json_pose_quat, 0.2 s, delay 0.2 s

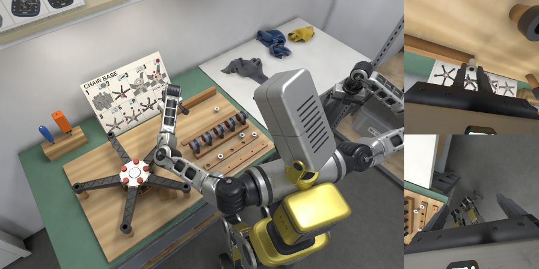R 300 -380 257, 0 0 -100, -57 -82 0, 110. L 624 302 128, 31 13 -94, -40 92 -1, 24. Base. Camera -231 401 1124, 55 -18 -81, -31 -95 -1
{"right": {"position": [0.300, -0.380, 0.257], "rotation": [0.001, -0.954, 0.301, 0.001], "gripper": 0.110}, "left": {"position": [0.624, 0.302, 0.128], "rotation": [0.166, -0.202, 0.965, 0.032], "gripper": 0.024}, "base": [0.000, 0.000, 0.000]}

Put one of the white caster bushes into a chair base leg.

{"left": {"position": [0.568, 0.400, 0.159], "rotation": [0.151, -0.293, 0.943, 0.044], "gripper": 0.019}}
